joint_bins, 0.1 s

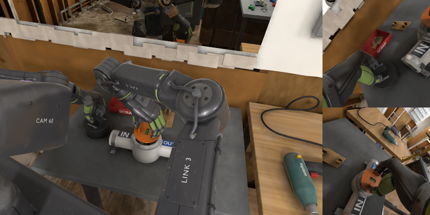R joints 114 -7 -104 78 -77 113 -26, 437 45 121, -1 0 -100, 23 -97 0, 49, tips 16 14 125, 21 78 125, 4 78 126, -12 72 122, -28 74 109. L joints 125 66 -123 130 66 -63 66, 434 264 68, 0 -1 -100, -100 6 0, 22, tips 15 -28 124, 21 -67 125, 4 -65 125, -13 -65 122, -28 -67 109. Torso joints 303. Base. Camera 1 -198 636, 69 32 -65, 45 -89 5

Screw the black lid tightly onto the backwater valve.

123 129 131 129 123 130 130 91 128 128 128 128 128 128 128 128 128 128 128 128 128 128 128 127 128 128 128 127 129 129 41 128 127 128 128 129 128 128 128 128 128 129 128 128 129 128 128 128 128 128
